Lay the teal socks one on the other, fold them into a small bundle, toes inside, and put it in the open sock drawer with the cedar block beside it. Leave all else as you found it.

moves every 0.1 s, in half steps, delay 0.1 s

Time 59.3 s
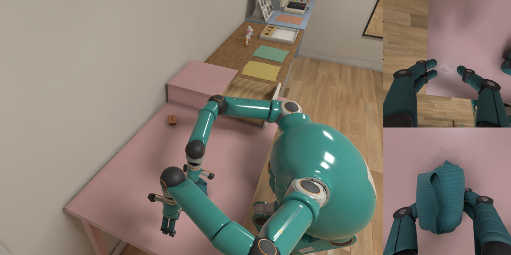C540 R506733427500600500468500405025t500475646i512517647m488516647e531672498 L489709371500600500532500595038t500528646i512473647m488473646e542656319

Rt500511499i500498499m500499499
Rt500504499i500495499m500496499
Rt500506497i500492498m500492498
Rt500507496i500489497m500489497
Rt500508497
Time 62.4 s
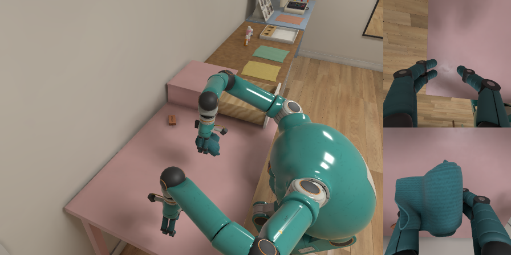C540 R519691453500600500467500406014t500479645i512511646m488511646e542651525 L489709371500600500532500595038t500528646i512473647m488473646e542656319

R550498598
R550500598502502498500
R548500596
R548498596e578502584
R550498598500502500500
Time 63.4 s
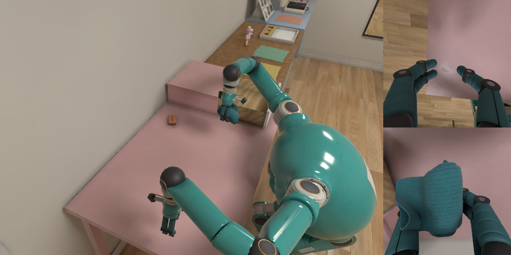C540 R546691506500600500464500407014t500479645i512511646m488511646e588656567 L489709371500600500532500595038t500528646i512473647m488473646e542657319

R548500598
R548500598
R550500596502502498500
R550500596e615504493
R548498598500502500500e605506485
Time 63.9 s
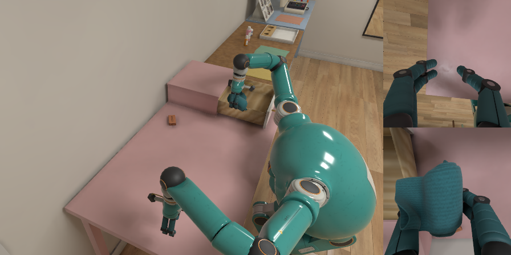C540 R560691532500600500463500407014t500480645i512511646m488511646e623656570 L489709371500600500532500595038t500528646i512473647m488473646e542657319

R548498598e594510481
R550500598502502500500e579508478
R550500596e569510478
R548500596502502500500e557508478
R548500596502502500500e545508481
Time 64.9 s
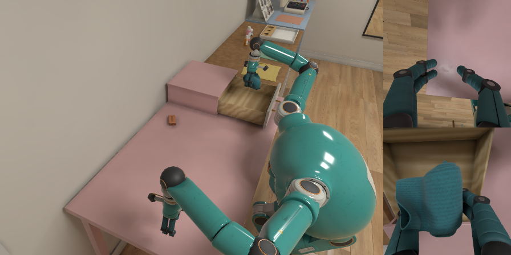C540 R587692585500600499460499409014t500480645i512511646m488511646e652658559 L489709371500600500532500595038t500528646i512473647m488473646e542657319

R532566567e513512495
R520588541e515516495
R510596518e515516495
R503592505e510514498
R500576500e508512498
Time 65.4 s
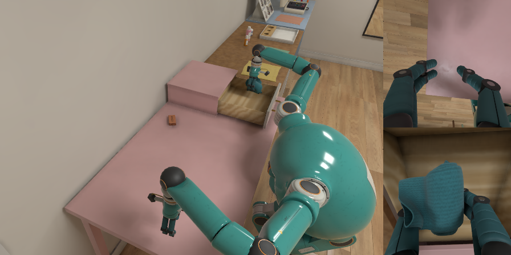C540 R593713598500600499459500409014t500480645i512511646m488511646e656661558 L489709371500600500532500595038t500528646i512473647m488473646e542657319

R500560498e506510499
R500544500
R500530500
R500518500
R500508500
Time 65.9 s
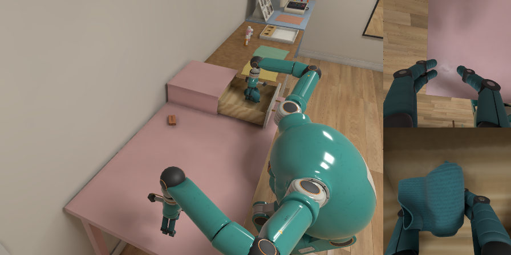C540 R593726598500600500459500409014t500480645i512511646m488511646e656663558 L489709371500600500532500595038t500528646i512473647m488473646e542657319

hold
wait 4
Rt500507498
Rt500496501i500507502m500508502
Rt500475502i500531503m500531503
Rt500462500i500545501m500545501
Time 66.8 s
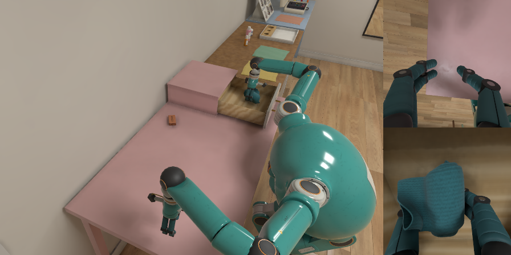C540 R593727598500600500459500409028t500474646i512519648m488519648e656663558 L489709371500600500532500595038t500528646i512473647m488473646e542657319

Rt500463499m500538500
Rt500478498i500527497m500526497
Ri500512498
hold
hold
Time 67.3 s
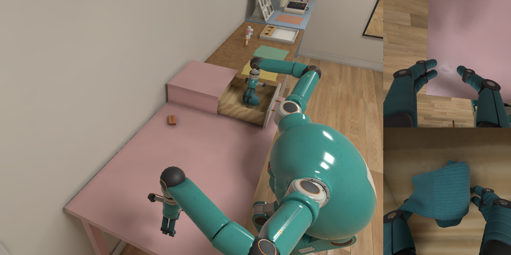C540 R593727598500600500459500409103t500439645i512559647m488559647e656663558 L489709371500600500532500595038t500528646i512473647m488473646e542657319

Rm500501500
hold
hold
R500498500
R500482500
R498460500
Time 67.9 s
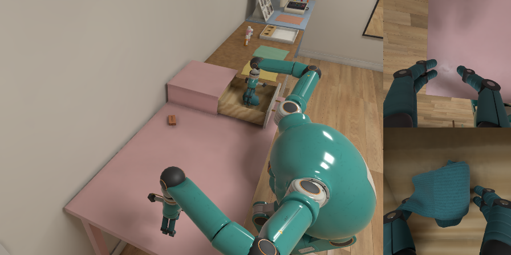C540 R593724598500600500459500409104t500439645i512559647m488560647e656663558 L489709371500600500532500595038t500528646i512473647m488473646e542657319

R498432500
R498410500e494490501
R498400500e489490504
R496402501e483486507
R496420501e481486508
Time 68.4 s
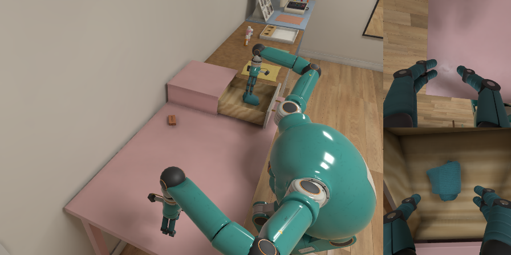C540 R592700598500600500459500409104t500439645i512559647m488560647e654659559 L489709371500600500532500595038t500528646i512473647m488473646e542657319

R498444500
R500472500
hold
R500500502
hold
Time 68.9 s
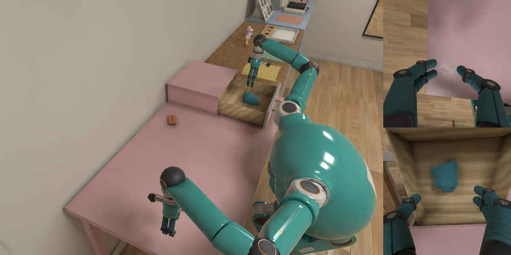C540 R592694598500600500459500409104t500439645i512559647m488560647e652658559 L489709371500600500532500595038t500528646i512473647m488473646e542657319

R496500499t500505500i500497500m500496500
R480500490500504500500t500513500i500489500m500488500
R455500481500510500500m500488500
R425500470500518500500t500509500i500489500m500488500 L500500500
R402502459500522500500t500505500i500489500m500489500
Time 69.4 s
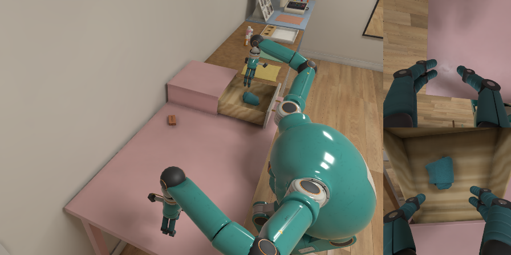C540 R580694593500600500450500413079t500451645i512548647m488547647e647657562 L489709371500600500532500595038t500528646i512473647m488473646e542657319

R390502453500524500500t500503500i500491500m500495500
R390500453500524500500t500505500i500496500m500495500
R388500453500524500500t500503500m500499500
R391502455500524500500t500504500i500494499m500493500
R390502453500526502500t500501500i500498500m500498500
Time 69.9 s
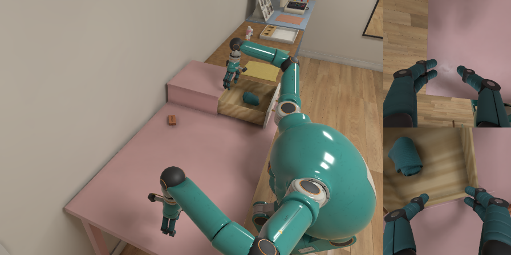C540 R553694582501600500434500425069t500455645i512541647m488541647e624656569 L489709371500600500532500595038t500528646i512473647m488473646e542657319

R390500453500526502500t500504500i500497500m500497500
R391500455500524500500t500515498i500491499m500491499
R391502455500524500500t500502500i500501500m500501500
R390502453500524502500t500499500e389508486
R392500452502524502500
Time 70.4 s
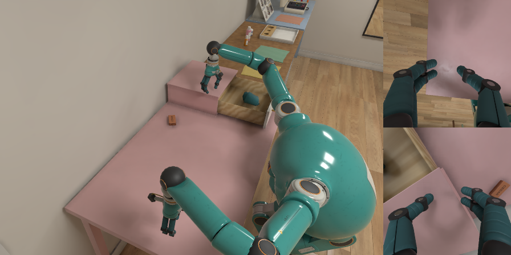C540 R520694568500600500417500445061t500461645i512538647m488538647e594660570 L489709371500600500532500595038t500528646i512473647m488473646e542657319

R390500453502526502500
R393510454500528500500
R393524456500528502500
R400540459502526502500
R409560461502526502500
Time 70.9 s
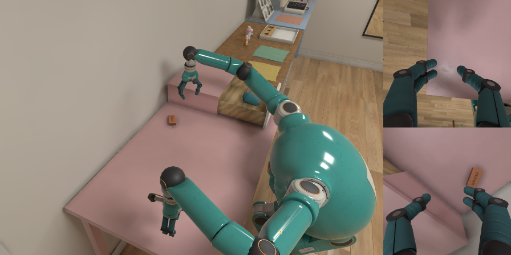C540 R494699556501600500406501465063t500459645i512540647m488540647e565663558 L489709371500600500532500595038t500528646i512473647m488473646e542657319

R422576467500526502500
R438578474500522502500e450528463
R451570481502520502500e463522469
R465554487500516502500
R476538491500510502500
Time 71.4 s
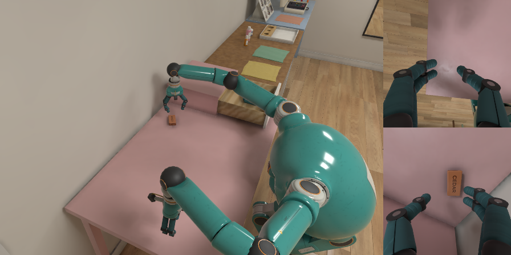C540 R478717549501600500401501485064t500459645i512540647m488540647e552670547 L489709371500600500532500595038t500528646i512473647m488473646e542657319

R487520495
R496506499500502500500
hold
R500500500
R498504498
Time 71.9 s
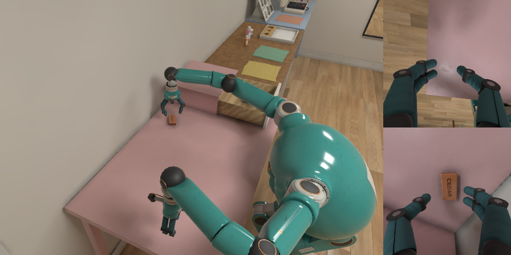C540 R476720549500600500401500487064t500459645i512540647m488540647e550671546 L489709371500600500532500595038t500528646i512473647m488473646e542657319

R494524499500500502500
R489544498500502502500
R493548497
R498542498
R500532500
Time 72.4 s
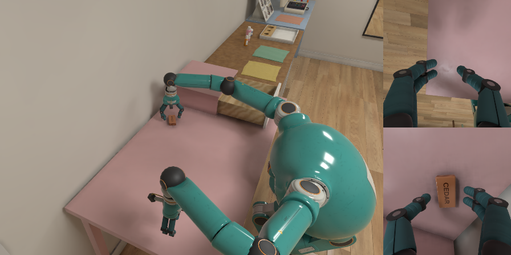C540 R475730548500600500401500488064t500459645i512540647m488540647e550676546 L489709371500600500532500595038t500528646i512473647m488473646e542657319

R500522500
R500510500
R500504500
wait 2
Rt500504500i500496500m500496500
Rt500512500i500488500m500488500
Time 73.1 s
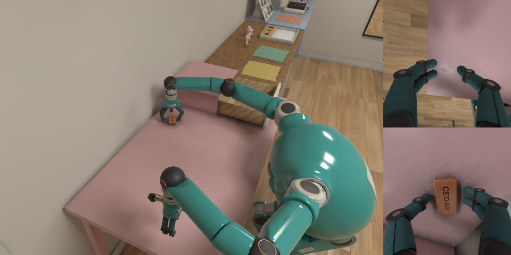C540 R475733548500600500401500488063t500459645i512539647m488539647e550678546 L489709371500600500532500595038t500528646i512473647m488473646e542657319

Ri500488500
Rt500512500i500488500m500488500
Rt500502500i500498500m500498500
Rt500511497i500491498m500491498
Rt500501500i500497500m500499500
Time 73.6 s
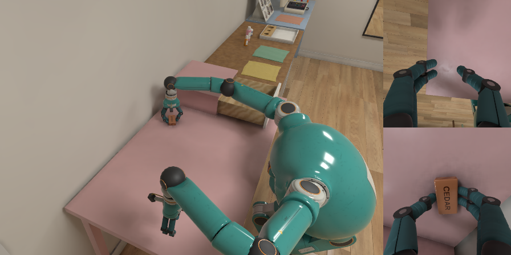C540 R475733548500600500401500488038t500472645i512527647m488527647e550678546 L489709371500600500532500595038t500528646i512473647m488473646e542657319

Rt500512497i500490498m500491498
Rt500521493i500483495m500484495
Rt500528489i500479493m500478493
R500498500i500479493
R502484502t500527489i500478493m500478493
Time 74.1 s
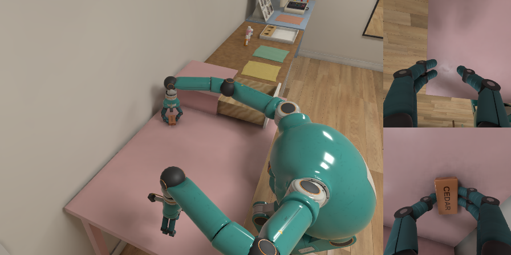C540 R475733548500600500401500488034t500474645i512525646m488526646e550678546 L489709371500600500532500595038t500528646i512473647m488473646e542657319

R507466503
R511442504
R513428505
R513434505
R509452504
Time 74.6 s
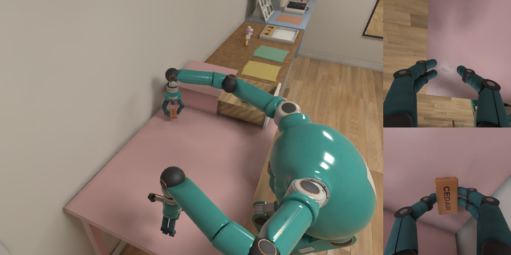C540 R478717550499600500401499488034t500474645i512525646m488525646e552671548 L489709371500600500532500595038t500528646i512473647m488473646e542657319

R504476501
hold
hold
R515486505500504500500e513486512 Le500500500
R531470510500508500500
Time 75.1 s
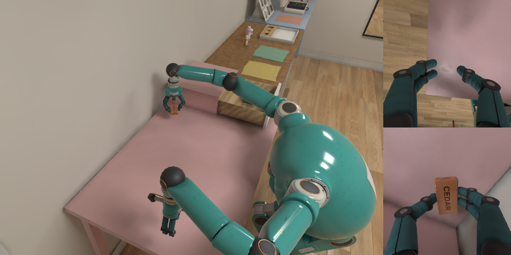C540 R479714550500600500401500489034t500474645i512525646m488525646e553669549 L489709371500600500532500595038t500528646i512473647m488473646e542657319

R552448514500512500500
R569436519500514498500
R580436523500514498500
R586444523500516498500
R593458526498516498500
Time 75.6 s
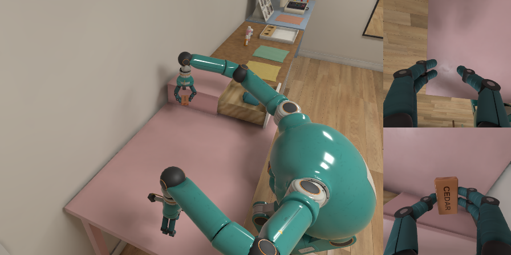C540 R498699555500600501400500502034t500474645i512525646m488525646e569663560 L489709371500600500532500595038t500528646i512473647m488473646e542657319

R598470529498518498500
R602484530500516498500
R604494528500516498500
R604498528498514500500
R604500530498514500500
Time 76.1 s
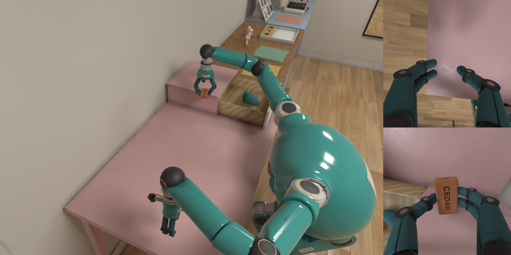C540 R526695563500600500401499517034t500474645i512525646m488525646e597660570 L489709371500600500532500595038t500528646i512473647m488473646e542657319

R602500530500514498500
R604498528500514498500
R602498528500514498500e605492493
R604500530500514498500e601494486
R604500530498514500500e602494477
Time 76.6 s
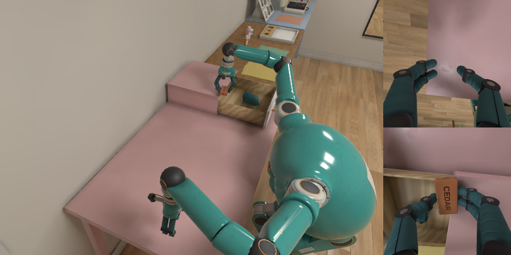C540 R554695571500600501405500530034t500474645i512525646m488525646e626657569 L489709371500600500532500595038t500528646i512473647m488473646e542656319

R602502528500514498500e596496472
R595518528500514498500e591500467
R587540525500514500500e583504465
R561568518e563508471
R535588509e537508482
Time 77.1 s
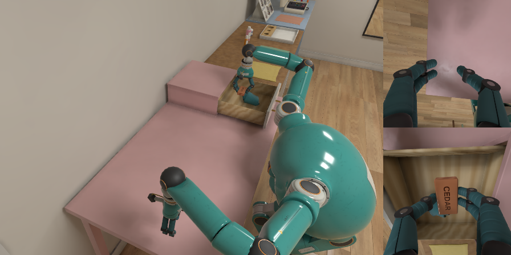C540 R577704578500600500409500541034t500474645i512525646m488525646e649657561 L489709371500600500532500595038t500528646i512473647m488473646e542656319

R515592503e517508493
R504584501
R500566500
R500552500
R500536500
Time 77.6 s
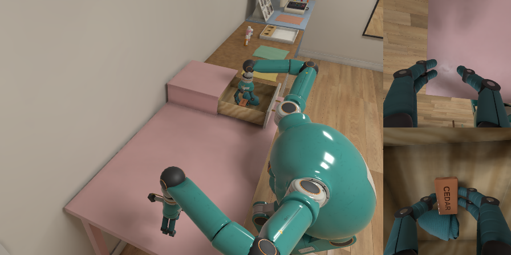C540 R579724579500600500409500541034t500474645i512525646m488525646e651658560 L489709371500600500532500595038t500528646i512473647m488473646e542656319

R500524500
R500512500
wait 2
R500500500
R500502500
R500506500
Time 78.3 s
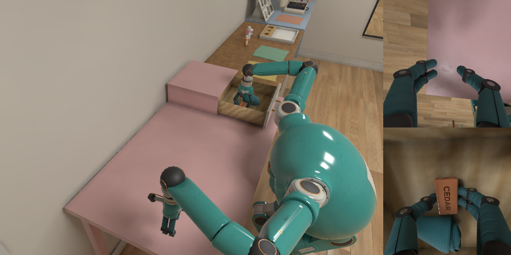C540 R579728579500600500409500541034t500474645i512525646m488525646e651658560 L489709371500600500532500595038t500528646i512473647m488473646e542656319

R500508500
R500506500
R500500500
hold
hold
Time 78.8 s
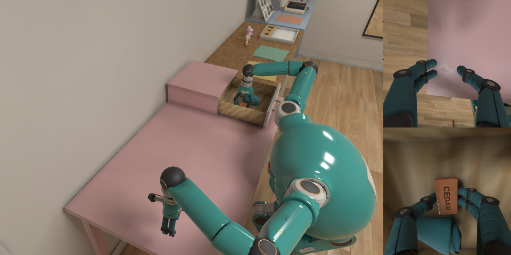C540 R579728579500600500409500541034t500474645i512525646m488525646e651658560 L489709371500600500532500595038t500528646i512473647m488473646e542656319

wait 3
Rt500518494i500485496m500486496
Rt500504499i500496499m500497499
Rt500499500i500501500m500501500
Rt500498500i500502500m500502500
Rt500497500i500503500m500503500
Rt500495500i500506500m500505500
Rt500485500i500514500m500513500
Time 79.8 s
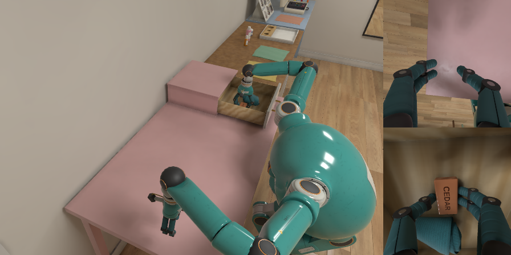C540 R579728579500600500409500541041t500470645i512529647m488529646e651658560 L489709371500600500532500595038t500528646i512473647m488473646e542656319

Rt500487500i500514500
Rt500491500i500514499
Ri500510499
Ri500503500
Ri500498500
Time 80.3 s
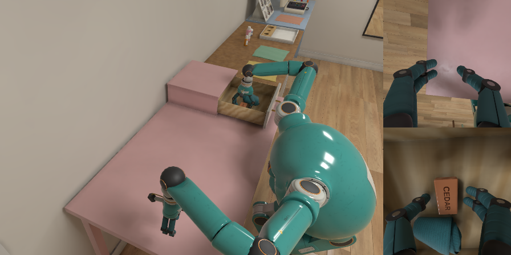C540 R579728579500600500409500541067t500458645i512545646m488540646e651658560 L489709371500600500532500595038t500528646i512473647m488473646e542656319

R500494500
R500480500i500497500
R500460500
R500434500
R498416498e502496498
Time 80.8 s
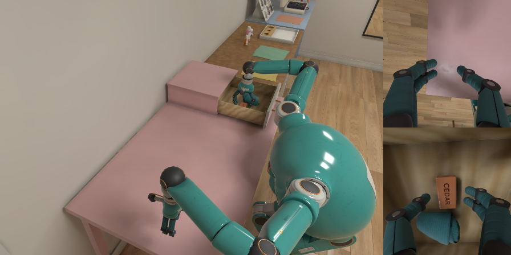C540 R579720579500600501409500540066t500458645i512542646m488540646e651657559 L489709371500600500532500595038t500528646i512473647m488473646e542656319

R497410496e496500503
R496412491e493498504
R493416477e489494504
R493422467e485496507
R492436463e483494507
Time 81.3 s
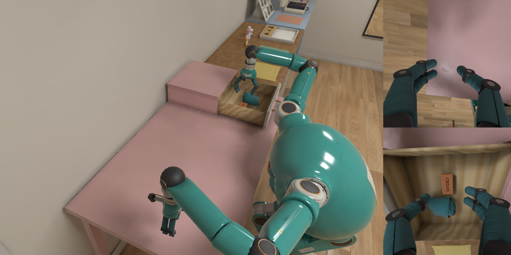C540 R578696574500600501409500541066t500458645i512542646m488541646e649656560 L489709371500600500532500595038t500528646i512473647m488473646e542656319

R490450463
R492464471
R496476480
R498488490
hold
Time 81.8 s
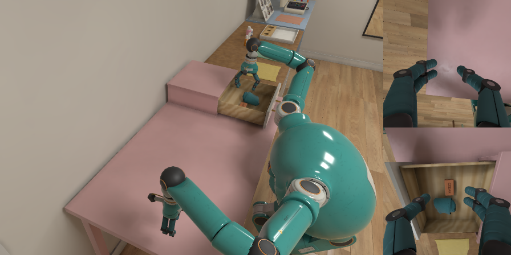C540 R577687567500600501409500541066t500458645i512542646m488541646e647655561 L489709371500600500532500595038t500528646i512473647m488473646e542656319

hold
hold
hold
hold
hold
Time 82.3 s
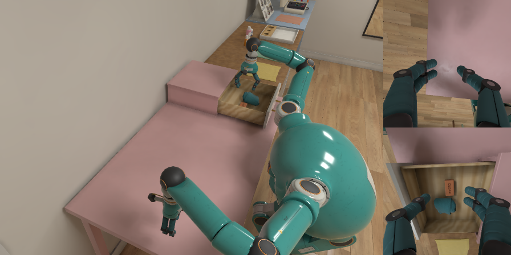C540 R577687567500600500409500541066t500458645i512542646m488541646e647655561 L489709371500600500532500595038t500528646i512473647m488473646e542656319

hold
hold
